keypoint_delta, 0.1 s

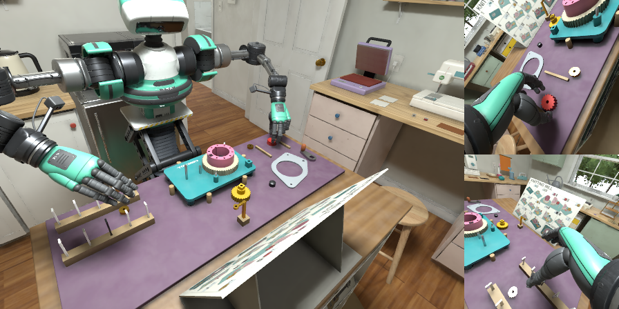R -253 381 411, 36 89 29, 87 -21 -44, 96, tips 15 -12 123, 21 104 125, 4 106 126, -13 106 122, -27 101 104. L 192 503 870, 0 100 -1, -10 0 100, 52, tips 15 -13 124, 24 -80 125, 6 -81 125, -10 -40 66, -21 -39 60. Base. Camera 558, 2 57 82, 100 -4 0

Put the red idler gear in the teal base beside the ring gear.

R500500500t500500501i500502500m500499500l500503498 L500505501501501495500501504t500500500i500500500m500500500r500500501l500500500 B500500500
